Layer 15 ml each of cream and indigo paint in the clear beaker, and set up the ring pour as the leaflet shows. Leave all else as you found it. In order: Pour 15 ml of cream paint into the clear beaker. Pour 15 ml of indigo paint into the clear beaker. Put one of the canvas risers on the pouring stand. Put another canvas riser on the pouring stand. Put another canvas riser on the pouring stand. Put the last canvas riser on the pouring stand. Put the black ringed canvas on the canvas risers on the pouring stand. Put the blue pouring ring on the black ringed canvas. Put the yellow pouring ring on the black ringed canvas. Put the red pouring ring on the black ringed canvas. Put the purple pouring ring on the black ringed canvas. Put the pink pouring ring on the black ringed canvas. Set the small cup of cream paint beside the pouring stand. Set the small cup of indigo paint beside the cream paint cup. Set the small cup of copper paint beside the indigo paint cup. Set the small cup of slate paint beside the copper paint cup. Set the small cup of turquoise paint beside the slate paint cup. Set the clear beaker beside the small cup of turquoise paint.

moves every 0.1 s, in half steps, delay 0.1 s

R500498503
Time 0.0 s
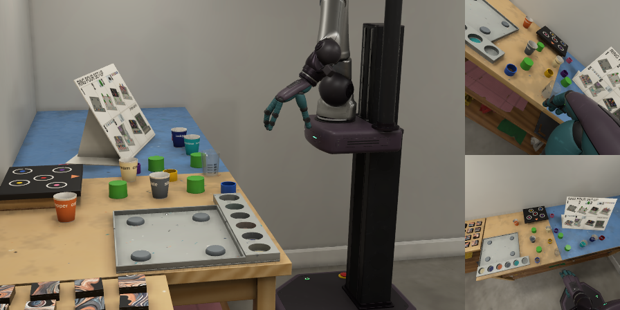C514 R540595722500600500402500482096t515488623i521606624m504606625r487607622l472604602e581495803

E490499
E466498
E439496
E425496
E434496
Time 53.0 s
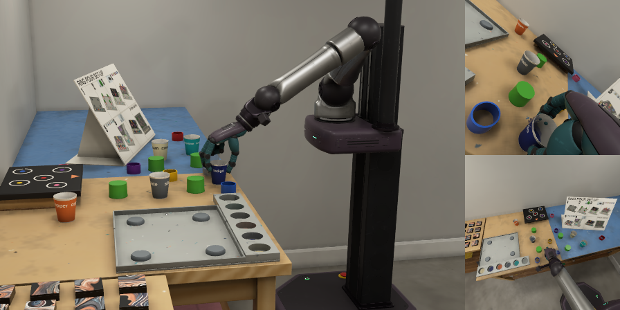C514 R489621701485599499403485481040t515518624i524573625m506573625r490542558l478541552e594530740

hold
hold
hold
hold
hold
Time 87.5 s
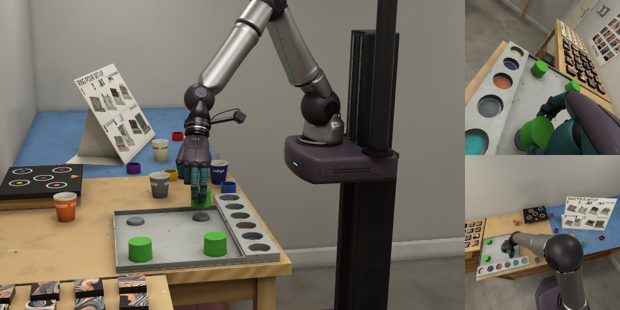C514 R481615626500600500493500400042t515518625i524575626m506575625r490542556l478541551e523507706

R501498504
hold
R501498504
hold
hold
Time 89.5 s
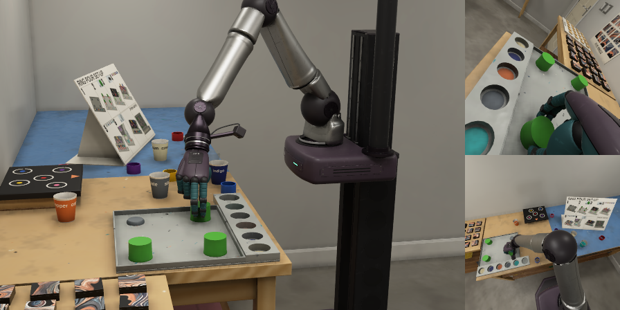C514 R480624626500600500493500400042t515518624i524574626m506575625r490543556l478542551e517511705

Rt500498500i500502500m500502500
R501494504t500496500i500504500m500504500
R500474508t500491499i500511499m500511499r500499502l500499501
R498446520499500497500t500483500i500519500m500518500r500500504l501498505
R491426550t500486500i500515500r500499504l500499503
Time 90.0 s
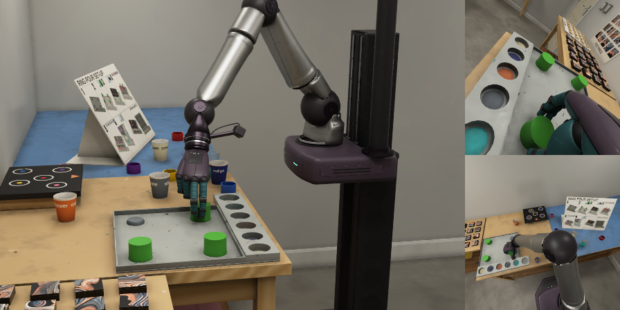C514 R480624627500600500493500400053t515512624i524580626m506580625r490543557l478542551e518511705

R485422583500500494500t500492500i500507500l501498504
R478432619500500492500m500502500r500497504l501498503e544464560
R475446641499500489500r500498504e540470561
R477460656499500489500r500499504l500500502
R481470662499500489500
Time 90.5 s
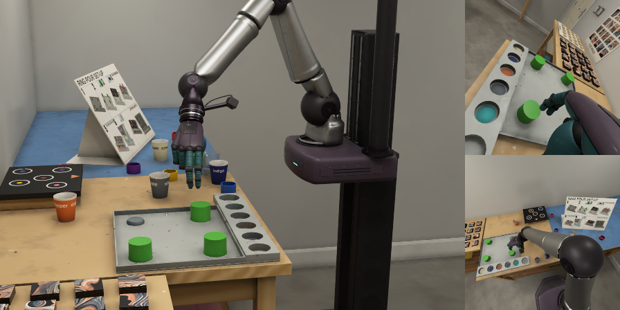C514 R477610642503600500493500400081t515499625i524594626m506595625r490540562l479539557e527503716

R487476663499500489500r500500502l500500501
R491480665499500489500l500500501
R493482665501500490500
R495482666501500490500
R497484666501500490500
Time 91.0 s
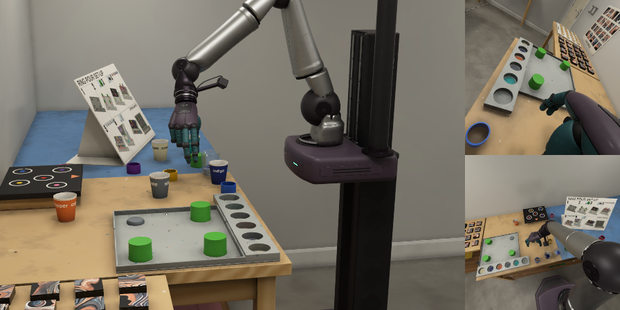C514 R474604680511599498493499400081t515499624i524594626m506595625r490540566l479539559e533499728

R498486667499500489500
R498490667499498489500
R498494667499498489500
R498502667501498490500
R500514663501500490500
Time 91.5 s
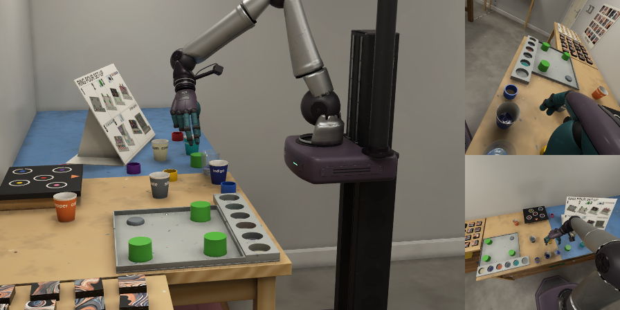C514 R473601715518598498493499400081t515499624i524594626m506595625r490540566l479539559e533500736

R500534649501500490500e444532545
R499550625501500490500
R501558586500500492500
R500552548
R502534520
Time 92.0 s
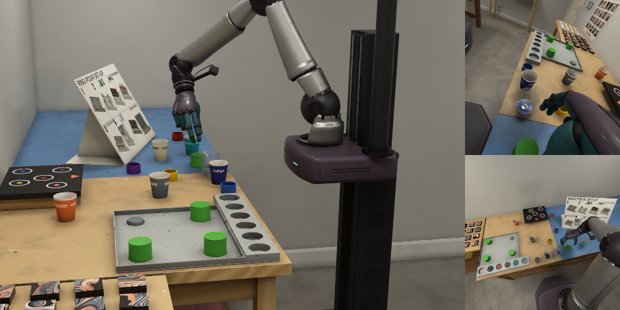C514 R473608745525597497493499400081t515499624i524594626m506595625r490540566l479539559e522506745

R503516505
hold
hold
hold
hold
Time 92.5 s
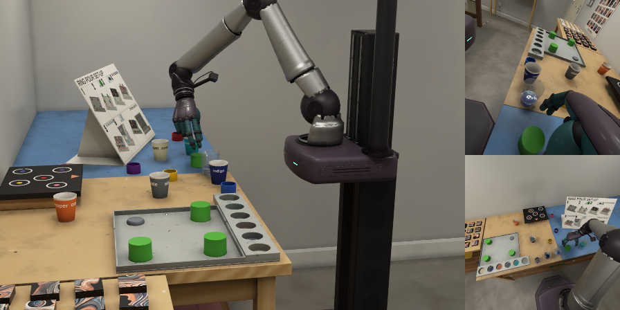C514 R473612748526597498493499400081t515499624i524594626m506595625r490540566l479539559e519509747

hold
R503500499
R503500497
hold
hold
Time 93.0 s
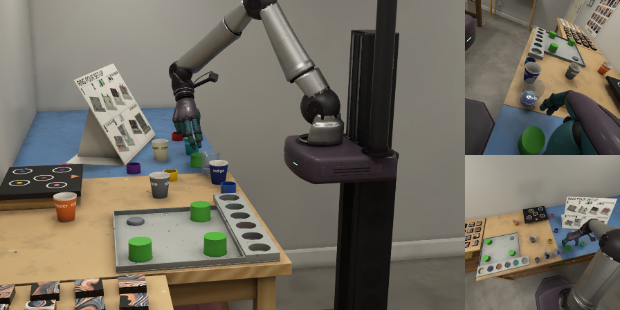C514 R473613748526597498493500400081t515499624i524594626m506595625r490540566l479539559e519508747

hold
hold
R502518501t500511500i500490500m500489500
R500536500t500504500i500499500m500498500
R500554500501498498500t500502500i500499500m500497500
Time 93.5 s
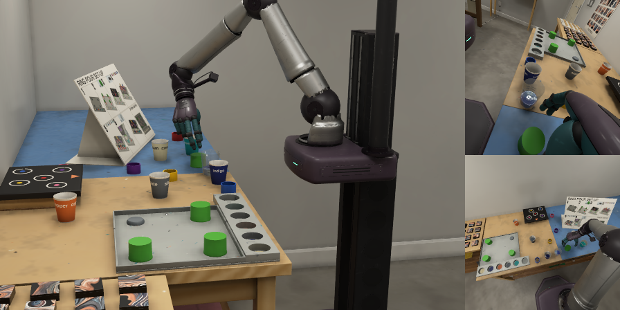C514 R473613747526597498493500400076t515501625i524592626m506592625r490540566l479539559e519509747

R500556500t500503500i500497500m500496500
R502548501i500497500m500495500
R504538501i500497500m500496500
Rt500503500i500497500m500498500
R502510501
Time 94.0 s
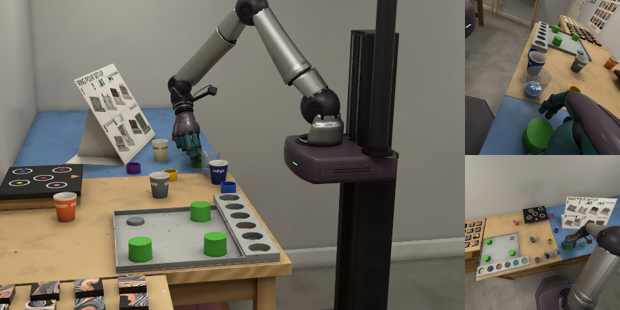C514 R473623747527596498494500400064t515507625i524588626m506586625r490540566l479539559e513513750

Rt500500499i500501500
Rt500506500i500499500m500496500r500500499l500500499
Rt500501500m501500500r499500500l500500501
Rt500505500m500497499r500500499l501500500
Rt500504500i500497500m500495500r500500501
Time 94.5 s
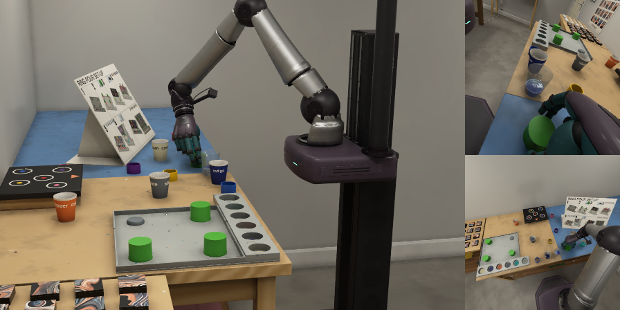C514 R473625747527596498494500400057t515512624i524585626m506582626r490540566l478539559e513514750

Ri500496500
Rt500504500m500495500
Rt500504500i500496500m500495500
Ri500495500m500495500
Rt500499500i500494500m500501500
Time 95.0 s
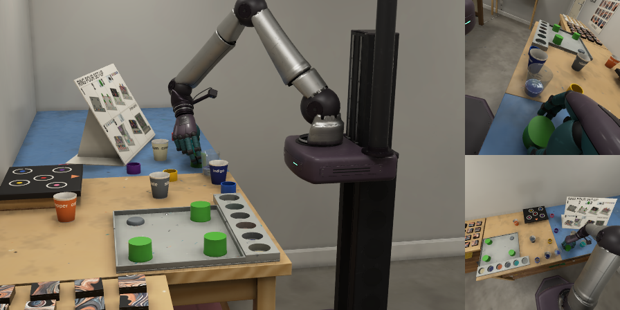C514 R473625747527596498494500400047t515516624i524580626m506577625r490540566l479539559e513514750

Ri500494500m500501500
Ri500493500
Rt500502500i500498500m500499500
Rt500509499i499497499m500496499r500500499
Rt501515498i499495498m500494498r500500497l500500498
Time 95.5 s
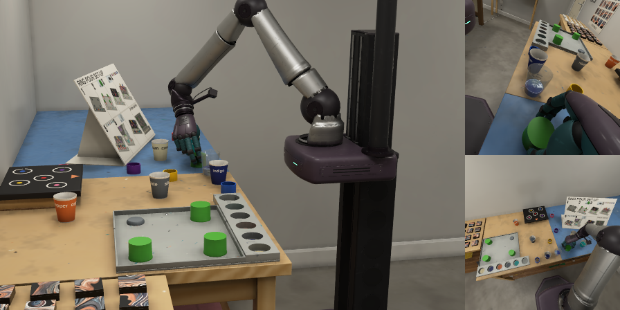C514 R473625747527596498494500400046t515514625i524573626m506577626r490540566l479539559e513514750

R503496499t501516497i499493498m500493498l500500497
R501476496501502503500r500500497
R499450489t501515498i499491499m500493499r500500497l501501497
R491416470r500500497
R481398446r500500497l500501498
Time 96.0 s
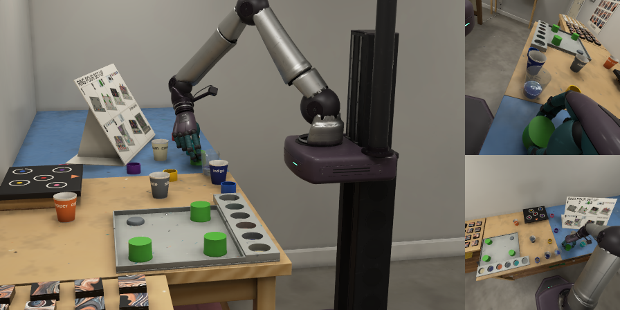C514 R473622747526597498493500400042t515517624i524574625m506575625r490540562l479539556e515512749

R466400414m500493498r500500497l500500498
R455416388t501513498i499493498m500494498l500500498
R447440368t501511499i499494499m500495499r500501498l500501498
R441458358t501512498r500501498e488500450
R443474354t501514498i499493499l500501499
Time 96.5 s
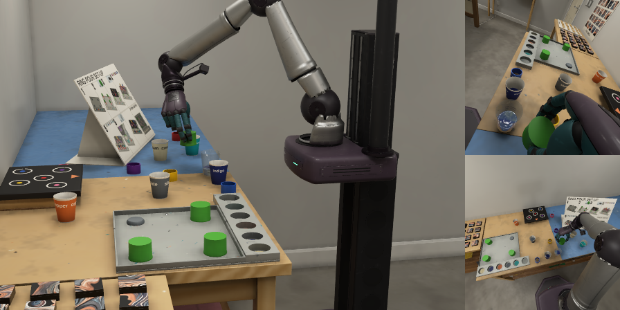C514 R465603728526597499493501400042t515517624i524573625m506575625r490540558l479540552e521506740

R444486351t501515497m500494498r499501499l500501499
R446492349i499492498m500493498
R449498348r500501499
R453502347r500502499
R458506345t501515498
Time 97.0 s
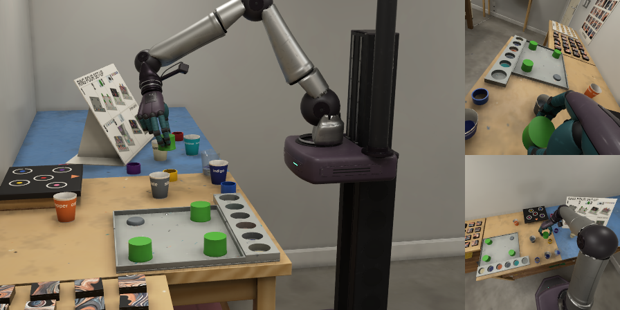C514 R452600696526597499493501400042t515517624i524573625m506575625r490541557l478542551e514509730

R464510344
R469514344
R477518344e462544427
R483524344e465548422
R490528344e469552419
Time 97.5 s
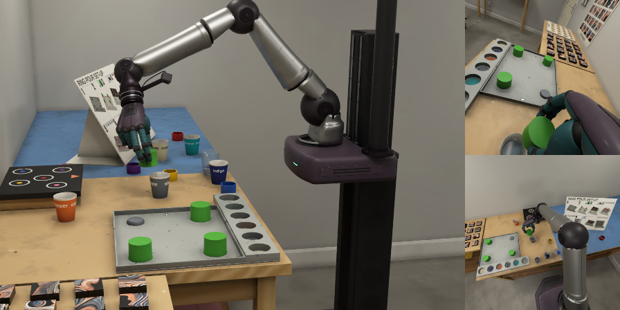C514 R444602661526597499493501400042t515517624i524573625m506575625r490543556l478542551e505518717

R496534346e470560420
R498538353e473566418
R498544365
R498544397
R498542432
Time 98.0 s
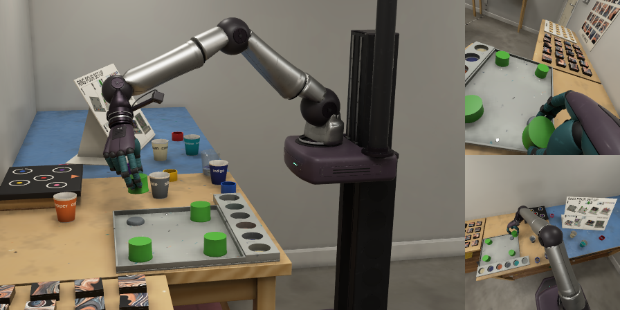C514 R442610628526597499493501400042t515517624i524573625m506575625r490543556l478542551e499530699

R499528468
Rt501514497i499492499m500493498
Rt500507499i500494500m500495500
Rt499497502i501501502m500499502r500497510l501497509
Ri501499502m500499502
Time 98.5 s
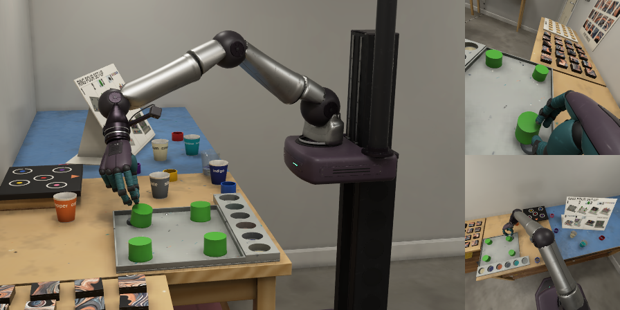C514 R442616619526597499493501400017t516533622i523564624m506567623r490543556l478542551e497537694

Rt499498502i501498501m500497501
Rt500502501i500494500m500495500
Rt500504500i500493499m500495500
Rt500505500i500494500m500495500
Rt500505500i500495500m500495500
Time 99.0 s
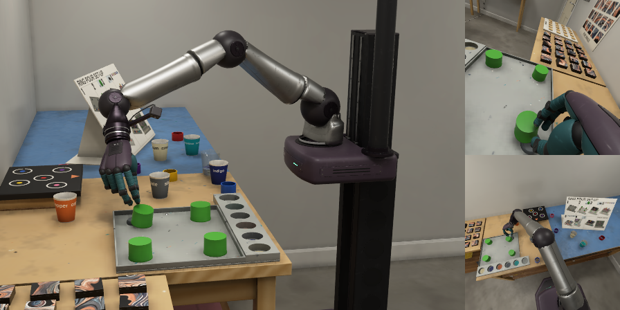C514 R442616619526597499493501400016t515531625i524560626m506562625r490540566l479539560e497537694

Rt500504500i500495500m500495500
Rt500505500i500494500m500495500
Rt499495500i500504500m500506500
R502492501501500503500t499482500i500519500m500520500
R504486501503500505500t500470500i501534500m500526500
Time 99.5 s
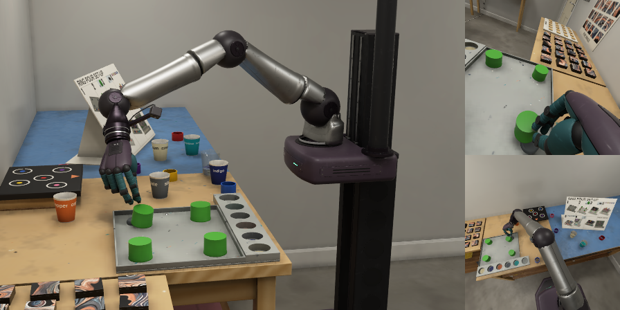C514 R442616619526597499493501400003t515537625i524552626m506556625r490540566l479539560e497537694

R506482500506500506500t500468500i500530501m500526501
R509482499506500508500i499523499m500521500
R510484495508500509500m500513499
R511486493508500509500
R513490492506500508500
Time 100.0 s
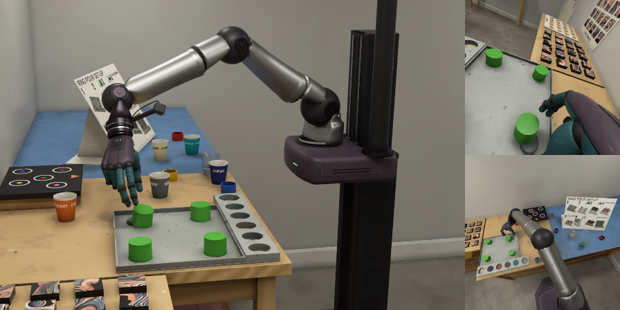C514 R443613618521598502493504400078t515500625i524593626m506593626r490540566l479539560e499534693

R515494492506500506500
R515496492505500506500
R516496490506500506500
R516498490504500508500
R516496490504500508500
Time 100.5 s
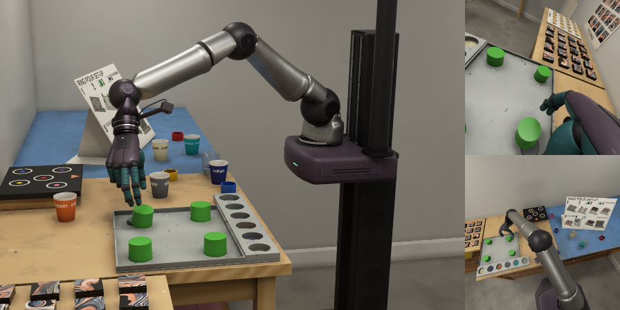C514 R445612616516598507492508401081t515499625i524594626m506595625r490540566l479539560e503531690

R518496491505500506500
R515496492506500506500
R515498492506500506500
R515498492505500506500
R513496493503500505500
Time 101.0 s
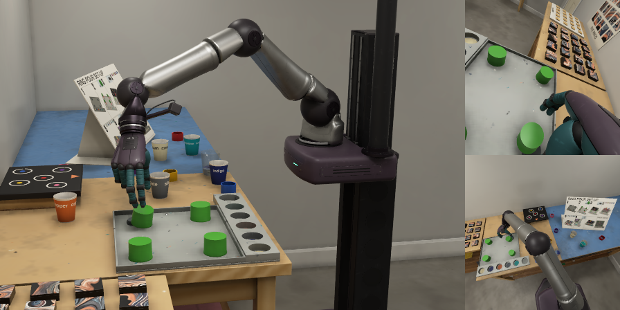C514 R448611614512599511492512401081t515499625i524594626m506595625r490540566l479539560e507529688

R510496495503500505500
hold
hold
hold
hold
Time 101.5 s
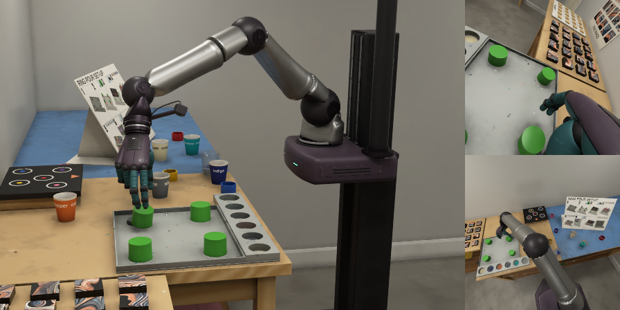C514 R450611612509599513492514401081t515499625i524594626m506595625r490540566l479539560e509528686

hold
R501498504
hold
hold
hold
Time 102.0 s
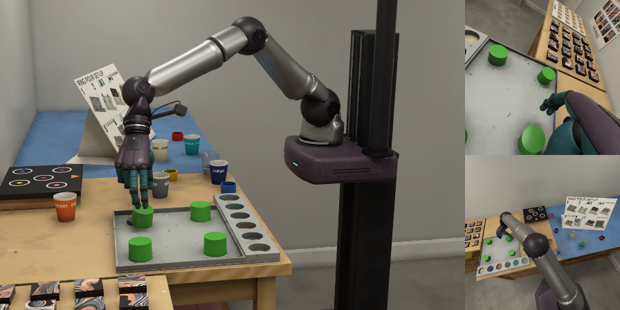C514 R450611613509599513492514401081t515499625i524594626m506595625r490540566l479539560e509528687

R501514504t500505500i500495500m500494500
R498532506t500511500i500490500m500489500
R495548509501500498500t500501500i500499500m500499500
R493550510t500505500i500498500m500497500r500501499l500500499
R495544511i500496500m500497500r500501500l500501500
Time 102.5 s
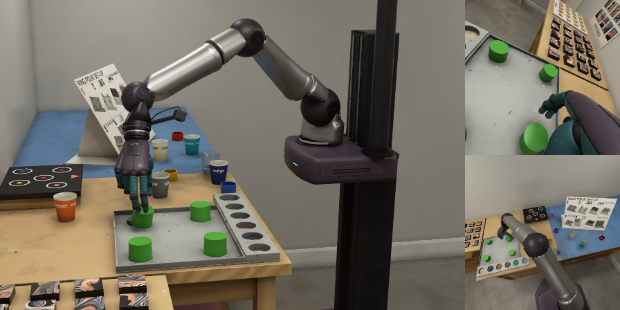C514 R449616613509599513492514401067t515505625i524587626m506587625r490540566l479539560e507529686

R496534507t500503500i500496500l500501500
R498520506t500503500i500497500r500500501l500500501
Rt500503500m500498500r500499500l500499500
Rt500502500m500499500
Rt500503500i500498500m500497500l500500499
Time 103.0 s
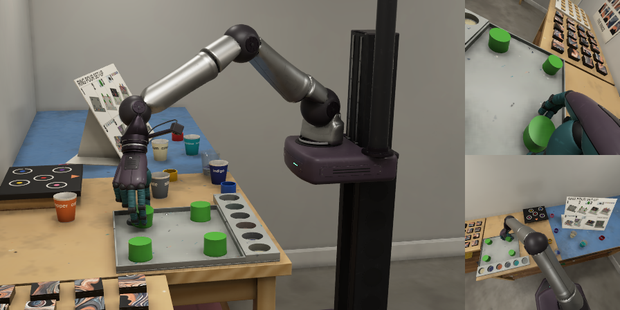C514 R448623614509599513492514401060t515509625i524584626m506584625r490540566l479539560e505532686

Rt500500499i500500499m500501500
Rt500503500i500495500m500495500
Rt500504500i500495500m500495500l501500500
Rt500505500i500495500
Rt500504500i500495500m500495500
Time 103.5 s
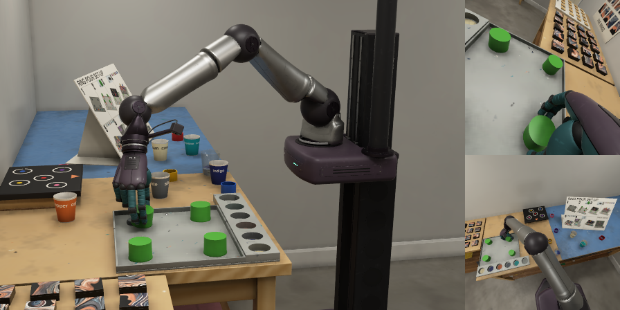C514 R448623614509599513492514401052t515513625i524580625m506580625r490540566l479539559e505532686

Rt500504500i500495500m500495500
Rt500504500i500495500m500495500
Rt500499500i500495500m500501500
Rt500504499i500499499m500498499
Rt501510499i500498500m500496499r500501498l500500498
